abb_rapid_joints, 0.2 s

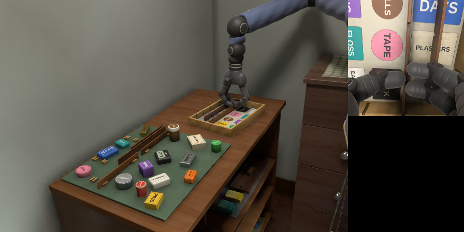R joints 115 69 -125 123 -75 0 160, 590 -457 32, 3 0 -100, 95 -32 3, 0, tips 0 -12 159, 15 10 160, -15 10 160. Torso joints 586. Camera 322 902 597, 36 -84 -40, -93 -36 -7
MoveAbsJ [114.8,69.1,-124.9,122.7,-74.6,-0.4,159.9], vmax, fine, tool0;
g_MoveTo 0.0;
Set_thumb [0.0,-12.1,158.6];
Set_index [15.2,10.3,160.3];
Set_middle [-15.2,10.4,160.2];
Set_torso [586.3];

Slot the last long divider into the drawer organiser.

g_MoveTo 3.8;
Set_thumb [0.0,-13.7,158.6];
Set_index [15.2,11.9,160.3];
Set_middle [-15.2,11.9,160.2];
